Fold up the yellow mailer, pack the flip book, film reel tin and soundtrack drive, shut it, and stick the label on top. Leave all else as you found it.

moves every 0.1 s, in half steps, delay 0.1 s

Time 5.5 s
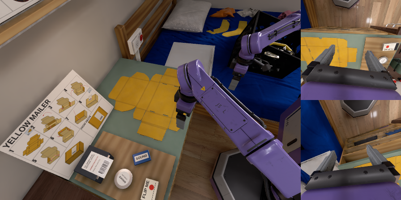C553 R589659386500600500449500414094e666603419 L519638327500600500449500414094e560592254

hold
B504500501
B514500503
B528500506
B541500508
B551500511
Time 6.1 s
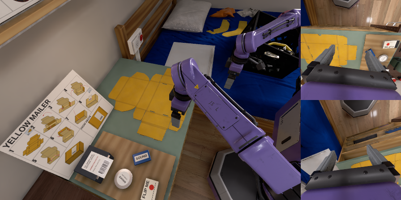C553 R582659389499600500450500413094e660602422 L512637329499600500450500413094e555592257

B558501512
B561501513
B560501512
B555501511
B548500509
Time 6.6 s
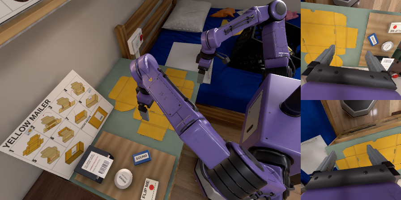C553 R549660402500600500454500411094e628603437 L483638339500600500454500411094e531592267

B537500506
B524500505
B510500503
hold
hold
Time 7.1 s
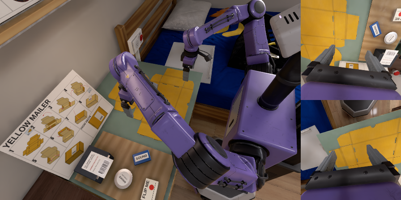C553 R535660407500600500456500410094e610602445 L470638342500600500456500410094e517592273

hold
hold
hold
hold
hold
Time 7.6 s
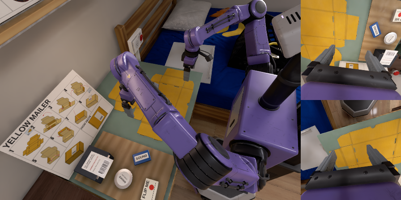C553 R536660407500600500456500410094e611603445 L470638342500600500456500410094e517592273

E497507
E491523
E485538
E485540
hold
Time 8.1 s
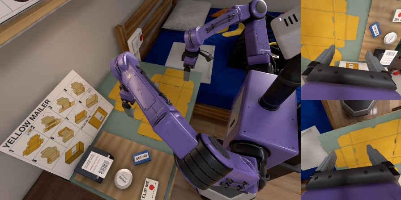C553 R536659407500600500456500410094e611603445 L470638342500600500456500410094e517592273

hold
hold
hold
hold
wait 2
R509532474500496500460 L518526526501500502496
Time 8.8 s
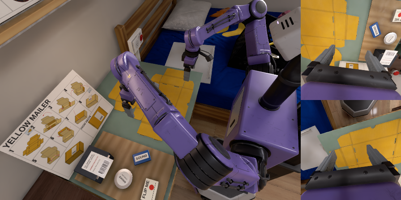C553 R536659407500600500456500410094e611603445 L470638342500600500456500410094e517592273

R517562450498492501460 L535554552501502502500
R526588428498488501460 L550576575
R528598422498486501476e461510503 L555584584501504504500e490506540
R529602417498486501500e452510499 L555588586503504503500
R529600417498486501500e445510495 L557588586503504503500
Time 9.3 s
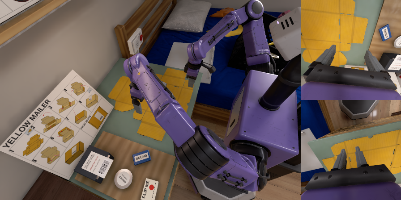C553 R539673396500600500461500408030e607603445 L478649353498600500455499411090e517592278

R524582431498488501500 L558588588503504503500
R519560449 L558588588
R512536470496494501500 L558590588503504503500
L555592584
L547602572503504503500
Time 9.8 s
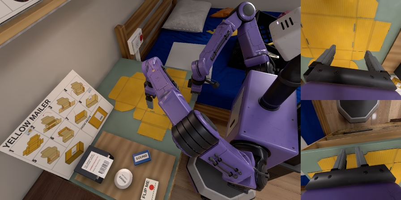C553 R543686385500600499467499405030e598604443 L489667370496600501453499412090e515594290

R501502498 L537608556e488530560
L524596535
L513576517
L504546507
hold
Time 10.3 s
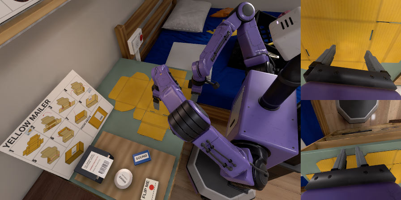C553 R543687385500600498468498405030e598604444 L495685379495600502452499412090e514599301

L500508500
L500502500
hold
hold
R498514501 L500510500
R496526501 L500520500
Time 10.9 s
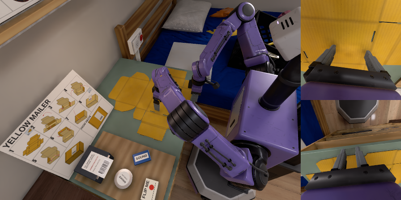C553 R543687385500600498468498405030e598604444 L495687379495600502452500412090e513600302

R495530504 L500526500
R493522504 L500528500
R489512505 L500526500
R485504506 L501526498
R483504507
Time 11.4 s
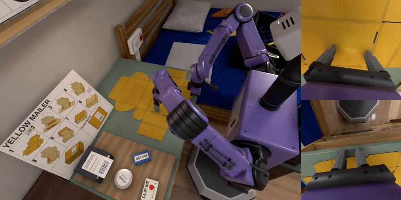C553 R542691385500600498468498405030e595605444 L495690379495600503452500413090e513601303

R485502506502500499500
R490500503506500498500
R490496503510500497500
R490494503513502496500
R490494503516506498500e480480472
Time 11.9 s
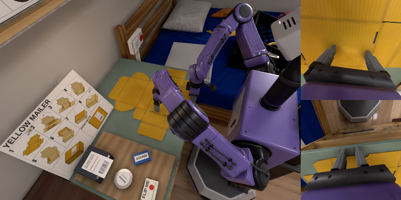C553 R541690385501600501467502405030e593604442 L495690379495600503452500413090e513601303

R490494503516510498500
R490492503513514496500
R490488503508512498500
R488484503
R487478506499504502500
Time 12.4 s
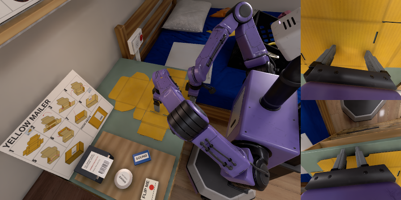C553 R541689385505599509461510408030e590600437 L495690379495600503452500413090e513601303

R483470507493500506500
R476462511490498507500 L501526498
R464458514488494510486
R446456523487496514500e527520530
R431460534487498520500 L501528498
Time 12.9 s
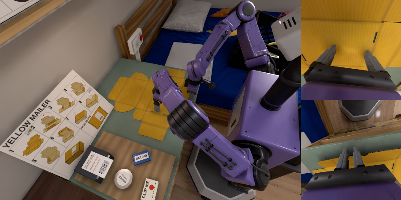C553 R538683386502600504462505407016e593601439 L495690379495600503452500412090e513601303

R428464541486500525500 L501526498499500498500
R432468548489500528500
R434478552493502527500
R434492554499502525500e516526527
R439508550502502520500
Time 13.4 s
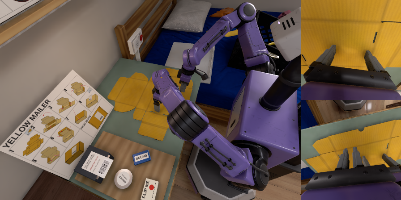C553 R525676395486599497463492408016e599605445 L495690379495600503452500412090e513601303

R447520542502500516500
R459524530
R470520519502500506500
R480514510
R495504504
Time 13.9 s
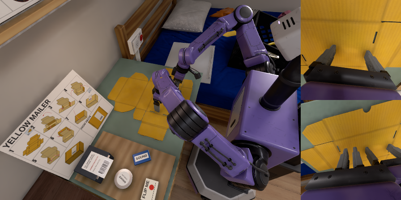C553 R517680402477597498463489408016e598609448 L495690379495600503452500412090e513601303

R528480496495500495500
R560452493489500491540e554500514
R560428514489498491540e567502517
R539422541492498492540e561506516
R498438575496498495538e535512513
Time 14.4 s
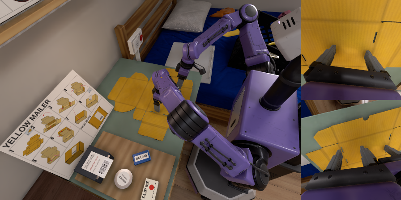C553 R524672402480598494463487408067e604609449 L495690379495600503452500412090e513601303

R468462594e511516511
R457484591e496516509
R462496573e491512507
R475500544e493508504
hold
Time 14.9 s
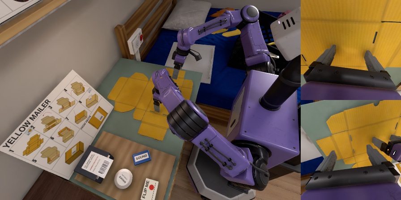C553 R520666417482598492464486408094e608612451 L495690379495600503452500412090e513601303

hold
hold
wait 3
R494502502
R492504502
hold
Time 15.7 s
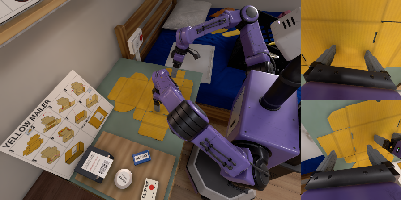C553 R519666419482598493464486408094e607613452 L495690379495600503452500412090e513601303

hold
hold
hold
R522516469500498494460 L501528498
R546530435503496489460 L501530498498500501500
R566542409504494486460 L501532498496500501500
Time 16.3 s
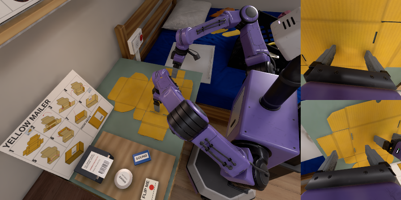C553 R520667417483598493464487408070e607612452 L495690379495600503452500412090e513601303

R573546398506492484475e491478484 L501534498
R577548397506492484500e484476482 L501536498
R579550397505492482500e475474476 L501538498494500500500
R576556400505492482500e465472472
R570562408506492484500e458476470
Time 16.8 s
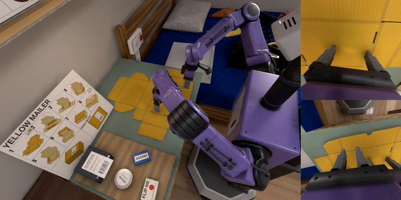C553 R534676397493600497467495406030e605608448 L495690379495600503452500412090e513601303

R550562434503494489500
R527556463
R510540485
hold
hold
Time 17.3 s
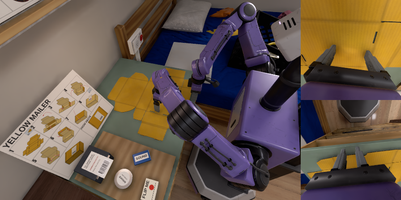C553 R543686386499600499470499405030e598605444 L495690379495600502452500412090e513601304

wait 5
R495502505
hold
hold
hold
R493514504507504496500
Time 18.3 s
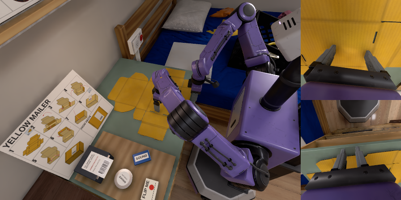C553 R543686386499600499470498405030e598605444 L495690379495600502452500412090e513601303

R491524505512510492500
R489526505516514491500
R488520503515514494500
R485514506
R483508507506506498500
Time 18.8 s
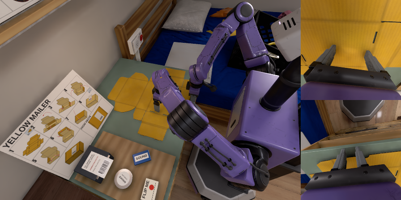C553 R542690386503600507464507407030e593602440 L495690379495600502452500412090e513601304

R481506507
R485502506
R487500506
R485496506
R485490506
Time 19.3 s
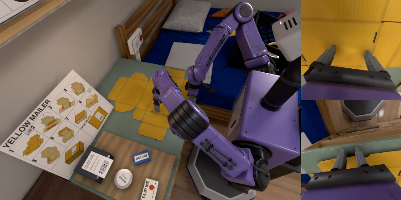C553 R541690387504600508463509408030e591601438 L495690379495600503452500412090e513601304

R485486506e505500505
R485488506
hold
hold
hold
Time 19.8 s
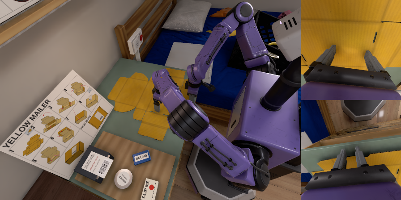C553 R540688387505600508463509408030e591601438 L495690379495600503452500412090e513601303

hold
R483492507497500503500
R479482508495500504500
R472470512491498505500
R461464515490496507486
R442462524487496514500
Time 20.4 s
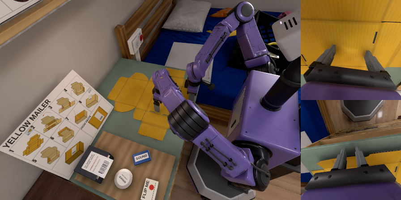C553 R540685387504600506464507407030e593602439 L495690379495600503452500412090e513601304

R495506504499500498500 L493506504499500498500
Re492496492 L495504504
hold
hold
R504502499
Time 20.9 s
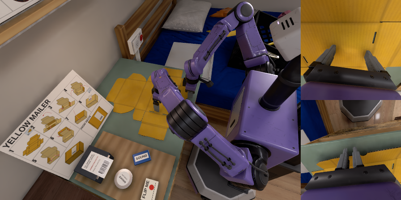C553 R537684388505600504465505407016e593602440 L494690380496600502453500412090e513601304

hold
R502502501501500504500 L500506500
R507506502501496510500 L500508500
R513508503499494519500 L500512500
R518510503498492523500 L500514500
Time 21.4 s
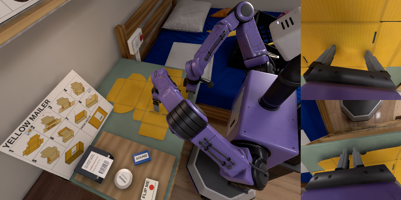C553 R538685388503600504465505406016e594602440 L494690380496600502452500412090e513601304

R516514506499492525500 L500518500
R505526511498494521500 L500522500
R494532514499496517500e515524523 L500526500
R485526513e500520516
R480510510500500506500e498512509
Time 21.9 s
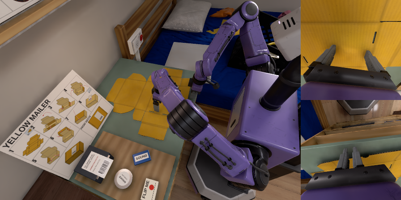C553 R541688389488599503469499405016e601604445 L494690380495600503452500412090e513601304

R479492508502500506500
R479476508502500508500
R476464509503500510500
R468456511503500512500
R458454514500500508500
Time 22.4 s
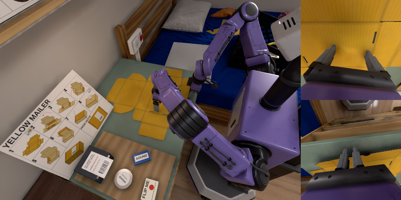C553 R538686390483598504469499405016e602605445 L494690380495600503452500412090e513601304

R449456518498500507500
R440462523495500504500e495506504
R433470529493500504500e490512507
R433478535491502505500e489520511
R434486539491502505500e489522513
